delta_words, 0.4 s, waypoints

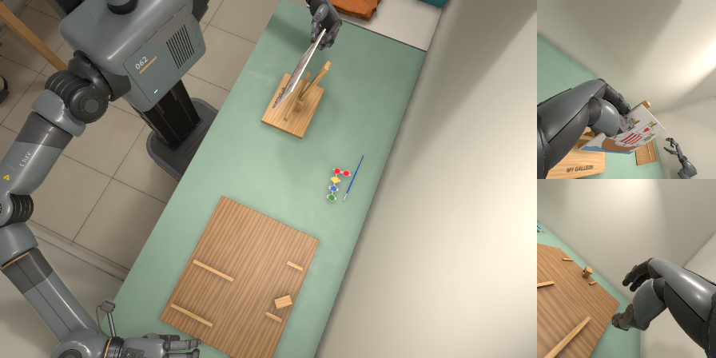R -191 768 -199, 57 82 -8, 81 -57 -10, 56, tips 16 10 123, 27 83 125, 6 83 125, -13 40 66. L 139 657 567, -46 -2 -89, -85 -28 45, 0, tips 17 -41 123, 24 -55 124, 6 -55 124, -14 -43 57. Camera 1654, 1 97 26, 100 -1 0

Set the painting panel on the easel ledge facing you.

R down 1 near 1 open 1t500500500i500500500m500500500r500500500 L right 22 down 28 ccw 1 tipright 4t506467483i499518492m500517490r500500500
